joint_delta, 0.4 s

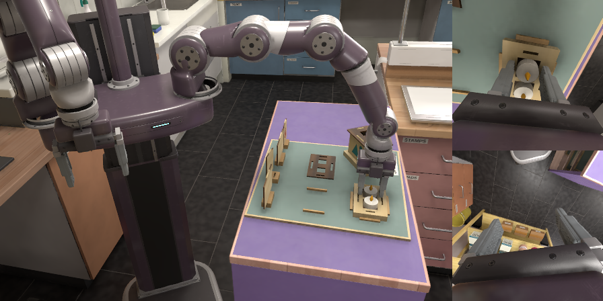R joints -21 12 5 126 0 37 21, 342 -76 333, 0 0 -100, 0 100 0, 94. L joints 63 79 -2 73 -1 29 -95, 278 620 41, -1 0 -100, 54 84 0, 46. Torso joints 880. Base. Camera 1014 25 773, -81 20 -55, 28 96 -7

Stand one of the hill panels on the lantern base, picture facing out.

R501500500501500499499500 L499475503522499500501500 B500500500
